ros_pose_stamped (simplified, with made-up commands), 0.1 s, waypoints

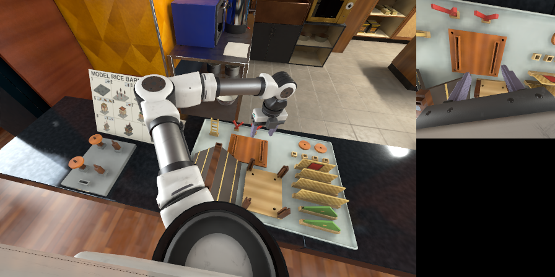R 695 -147 139, 0 0 -100, 23 -97 0, 66. Base. Head 8 52. Camera 244 10 648, 61 9 -79, 14 -99 0
pose: {position: {x: 0.6952, y: -0.1473, z: 0.1386}, orientation: {x: -0.993, y: -0.118, z: -0.002, w: 0.002}}
gripper: {position: 0.0656}
base: {forward: 0.0000, left: 0.0000, turn_left: 0.000}
head: {pan: 0.140, tilt: 0.909}

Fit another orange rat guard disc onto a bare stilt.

pose: {position: {x: 0.7060, y: -0.1725, z: 0.1257}, orientation: {x: -0.996, y: -0.094, z: -0.008, w: 0.001}}
base: {forward: -0.0001, left: 0.0004, turn_left: 0.001}
head: {pan: 0.134, tilt: 0.907}
